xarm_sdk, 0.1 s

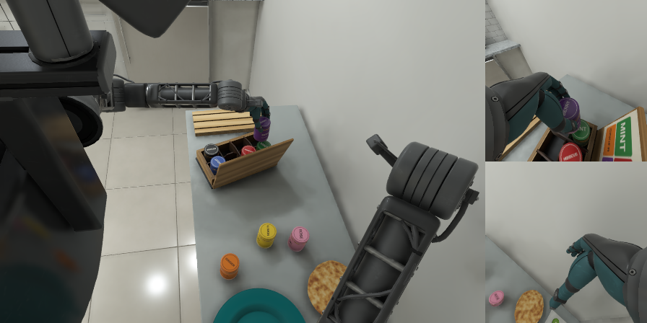R 630 -19 484, 5 9 -99, 97 25 7, 96, tips 15 -12 123, 21 106 124, 4 106 125, -13 107 122. L 507 500 186, 37 -19 -91, -46 -89 -1, 47, tips 15 -14 125, 24 -76 125, 6 -77 125, -10 -42 56. Base. Camera 254 -237 943, 16 60 -79, 98 -15 8
right.set_servo_cartesian([629.9, -18.9, 484.5, 175.9, -4.2, 104.6])
right.set_gripper_position(850)
right.move_thumb(14.9, -12.0, 123.1)
right.move_index(21.1, 105.6, 124.2)
right.move_middle(3.9, 106.3, 125.3)
right.move_ring(-12.6, 106.7, 121.6)
left.set_servo_cartesian([506.6, 499.6, 185.8, -179.6, -24.6, -27.7])
left.set_gripper_position(418)
left.move_thumb(15.5, -14.0, 124.7)
left.move_index(23.5, -75.6, 125.4)
left.move_middle(5.8, -76.8, 125.4)
left.move_ring(-9.8, -42.4, 55.6)
base.move(0.0, 0.0, 0.0)

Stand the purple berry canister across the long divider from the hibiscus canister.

right.set_servo_cartesian([629.9, -18.8, 484.2, 175.9, -4.2, 104.6])
left.set_servo_cartesian([455.7, 511.9, 175.8, -179.6, -24.6, -20.7])
left.set_gripper_position(290)
left.move_thumb(16.3, -29.9, 122.7)
left.move_index(22.8, -68.0, 124.4)
left.move_middle(5.8, -68.2, 123.4)
left.move_ring(-9.8, -42.5, 55.6)
base.move(-0.1, 0.0, 0.0)
